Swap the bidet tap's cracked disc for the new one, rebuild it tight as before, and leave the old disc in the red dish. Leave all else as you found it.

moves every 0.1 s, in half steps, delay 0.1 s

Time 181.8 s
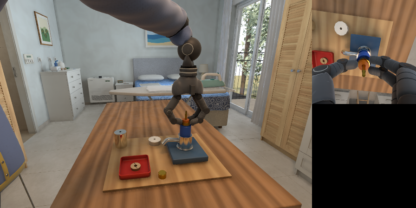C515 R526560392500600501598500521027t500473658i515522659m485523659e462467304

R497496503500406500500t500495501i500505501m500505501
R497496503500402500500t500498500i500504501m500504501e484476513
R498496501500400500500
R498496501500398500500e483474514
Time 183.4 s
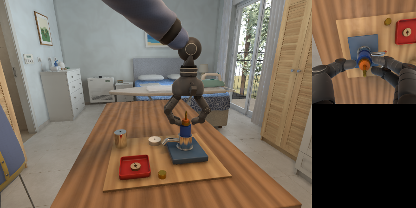C515 R526560392500600500400500493038t500469658i515529660m485529660e441441319

R498496501502398499500
R497498503502398499500
R497498503500402500500
R498496501500404500500e490494519
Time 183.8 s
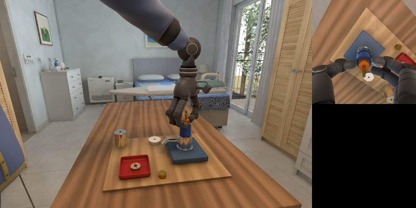C515 R526560392500600500434500425038t500469658i515529660m485529660e435436325

R498496501502406499500e501502504
R500496500502408499500e506506498
R498498501500406500500e507506499
R497498503500408500500e507506499
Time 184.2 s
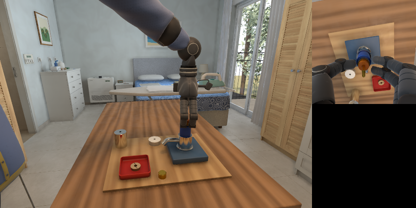C515 R526560392500600500501500400038t500469658i515529660m485529660e433434327

R497498503500416500500e506506501
R497498503499450498500
R497496503499484498500
R497496503500498500500
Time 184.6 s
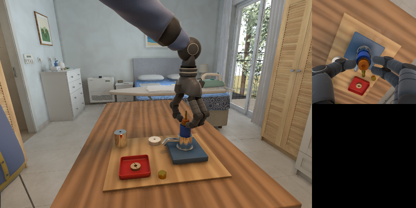C515 R526560392500600500555500416038t500469658i515529660m485529660e433434328

hold
Rt500505500i500495500m500495500
Rt500508500i500492500m500492500
Rt500502500i500499500m500498500
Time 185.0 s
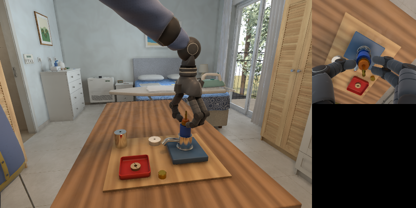C515 R526560392500600500555500417036t500470658i515529660m485529660e433434328

Rt500498500i500497500m500497500
Ri500495500m500495500
Ri500495500m500495500
Ri500495500m500495500
